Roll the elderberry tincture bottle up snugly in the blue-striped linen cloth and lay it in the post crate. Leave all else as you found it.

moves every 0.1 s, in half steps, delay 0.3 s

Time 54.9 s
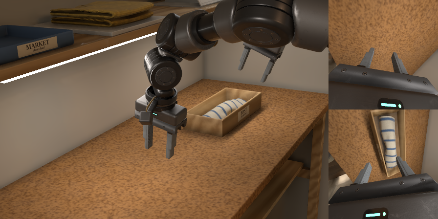C519 R564598603469593520422463550071e619512633 L493614501492597522418481554050e542526443

done
